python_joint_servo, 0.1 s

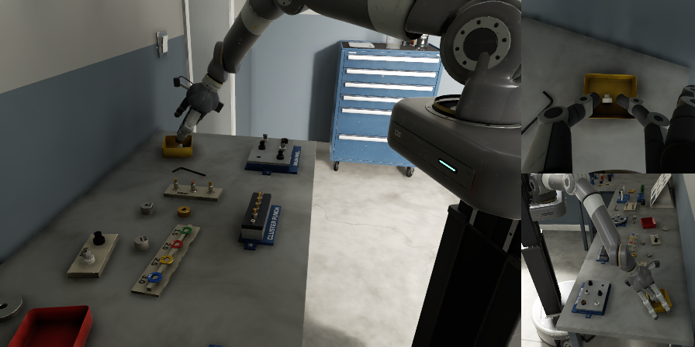R joints 58 74 -15 53 44 58 -20, 510 -673 64, 54 -6 -84, -10 -100 0, 27, tips 0 -26 175, 30 123 159, 0 24 178, -30 123 159. Torso joints 884. Camera 508 483 483, -19 -88 -44, -98 21 2
arm.servo_j([1.021, 1.285, -0.268, 0.933, 0.774, 1.006, -0.346])
arm.gripper.move(0.027)
arm.move_thumb(0.000, -0.026, 0.175)
arm.move_index(0.030, 0.123, 0.159)
arm.move_middle(0.000, 0.024, 0.178)
arm.move_ring(-0.030, 0.123, 0.159)
torso.move(0.884)

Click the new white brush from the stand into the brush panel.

arm.servo_j([0.974, 1.175, -0.285, 1.065, 0.782, 1.016, -0.392])
arm.gripper.move(0.029)
arm.move_thumb(0.000, -0.028, 0.175)
arm.move_index(0.030, 0.125, 0.157)
arm.move_middle(0.000, 0.025, 0.178)
arm.move_ring(-0.030, 0.125, 0.157)
